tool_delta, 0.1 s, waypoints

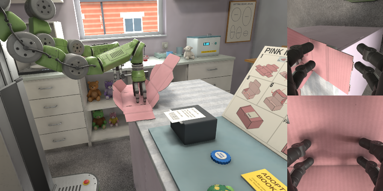R -38 341 892, 1 100 0, -17 0 99, 80, tips 18 -48 147, 18 48 146, -18 48 146, -18 -49 146. L -183 313 1149, 11 77 -63, -12 64 76, 72, tips 19 44 147, 18 -44 147, -18 -44 147, -18 45 147. Base. Camera 1208, -2 35 94, 100 5 0

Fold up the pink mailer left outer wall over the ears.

R503498513501500500501t500500500i500499501m500501500r500504501 L498507523499500500499t500499500i500500500m500500500r500499500 B500500500
